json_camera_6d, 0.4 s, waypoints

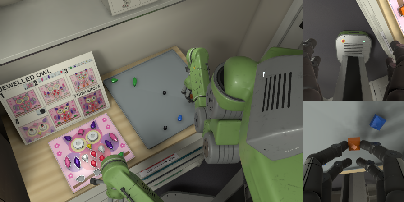R 203 -16 1413, 2 69 73, 93 -28 23, 17, tips 18 -15 146, 18 18 147, -18 13 146, -18 -11 145. L -121 344 1067, -5 54 84, 11 -83 54, 126, tips 18 74 147, 18 -74 147, -18 -74 147, -18 74 147. Base. Camera 1224, 5 -54 -84
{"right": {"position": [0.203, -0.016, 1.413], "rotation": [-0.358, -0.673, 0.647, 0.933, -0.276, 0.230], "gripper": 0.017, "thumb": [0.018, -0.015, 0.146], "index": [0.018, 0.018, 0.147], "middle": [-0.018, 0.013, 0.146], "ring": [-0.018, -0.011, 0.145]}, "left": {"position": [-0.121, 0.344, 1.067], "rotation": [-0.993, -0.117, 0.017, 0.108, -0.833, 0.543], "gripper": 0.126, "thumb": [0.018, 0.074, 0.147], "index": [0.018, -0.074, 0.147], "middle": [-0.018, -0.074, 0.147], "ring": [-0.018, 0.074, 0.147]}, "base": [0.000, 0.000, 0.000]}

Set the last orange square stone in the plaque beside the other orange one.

{"right": {"position": [0.063, 0.015, 1.383], "rotation": [-0.399, -0.660, 0.636, 0.917, -0.306, 0.257], "gripper": 0.003, "thumb": [0.018, -0.011, 0.145], "index": [0.018, 0.012, 0.145], "middle": [-0.018, 0.012, 0.146], "ring": [-0.018, -0.011, 0.145]}, "left": {"position": [-0.122, 0.344, 1.067], "rotation": [-0.993, -0.117, 0.017, 0.108, -0.833, 0.542], "gripper": 0.126, "thumb": [0.018, 0.074, 0.147], "index": [0.018, -0.074, 0.147], "middle": [-0.018, -0.074, 0.147], "ring": [-0.018, 0.074, 0.147]}, "base": [0.000, 0.000, 0.000]}
